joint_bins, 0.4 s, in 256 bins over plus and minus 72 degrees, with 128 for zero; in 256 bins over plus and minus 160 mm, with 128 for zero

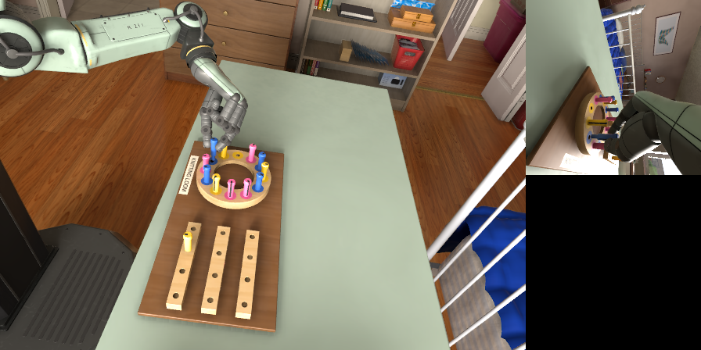R joints -47 3 88 -60 -100 40, 459 114 83, -9 -71 -70, 97 -23 11, 0, tips 19 44 148, 21 70 150, 8 54 76, -13 51 67. Torso joints 746. Camera 573 -467 582, 0 71 -70, 98 13 13

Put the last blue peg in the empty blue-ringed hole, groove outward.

128 128 127 128 128 129 0 128 128 128 128 128 128 128 128 128 128 128 128 128
